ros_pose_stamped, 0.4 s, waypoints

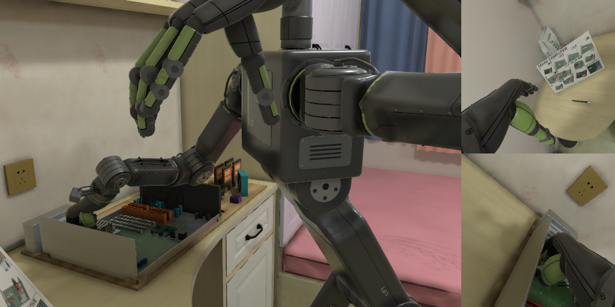R 498 -211 58, 1 0 -100, 76 -65 0, 17, tips 15 25 124, 15 71 125, 6 43 74, -10 40 66, -21 39 59. L 285 431 472, 0 -2 -100, -100 0 0, 96, tips 15 12 123, 21 -106 124, 4 -106 125, -13 -107 122, -28 -104 102. Base. Camera 356 795 531, -23 -94 -25, -97 24 -1
right_pose: {position: {x: 0.4982, y: -0.2109, z: 0.0585}, orientation: {x: -0.908, y: -0.419, z: -0.004, w: 0.001}}
right_gripper: {position: 0.0174}
right_thumb: {thumb_x: 0.0152, thumb_y: 0.0246, thumb_z: 0.1243}
right_index: {index_x: 0.0153, index_y: 0.0707, index_z: 0.1251}
right_middle: {middle_x: 0.0063, middle_y: 0.0434, middle_z: 0.0743}
right_ring: {ring_x: -0.0102, ring_y: 0.0401, ring_z: 0.0658}
right_little: {little_x: -0.0211, little_y: 0.0393, little_z: 0.0595}
left_pose: {position: {x: 0.2854, y: 0.4313, z: 0.4723}, orientation: {x: 0.708, y: -0.706, z: 0.007, w: 0.006}}
left_gripper: {position: 0.0960}
left_thumb: {thumb_x: 0.0151, thumb_y: 0.0120, thumb_z: 0.1231}
left_index: {index_x: 0.0211, index_y: -0.1057, index_z: 0.1242}
left_middle: {middle_x: 0.0040, middle_y: -0.1062, middle_z: 0.1253}
left_ring: {ring_x: -0.0125, ring_y: -0.1069, ring_z: 0.1215}
left_little: {little_x: -0.0281, little_y: -0.1044, little_z: 0.1022}
base: {forward: 0.0000, left: 0.0000, turn_left: 0.000}

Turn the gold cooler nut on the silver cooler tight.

right_pose: {position: {x: 0.5092, y: -0.2337, z: 0.0581}, orientation: {x: -0.908, y: -0.418, z: -0.002, w: 0.001}}
right_gripper: {position: 0.0172}
right_thumb: {thumb_x: 0.0151, thumb_y: 0.0241, thumb_z: 0.1243}
right_index: {index_x: 0.0149, index_y: 0.0684, index_z: 0.1255}
right_middle: {middle_x: 0.0061, middle_y: 0.0435, middle_z: 0.0739}
right_ring: {ring_x: -0.0103, ring_y: 0.0401, ring_z: 0.0657}
right_little: {little_x: -0.0207, little_y: 0.0393, little_z: 0.0597}
left_pose: {position: {x: 0.2832, y: 0.4284, z: 0.4739}, orientation: {x: 0.708, y: -0.706, z: 0.007, w: 0.005}}
base: {forward: 0.0001, left: 0.0001, turn_left: 0.000}
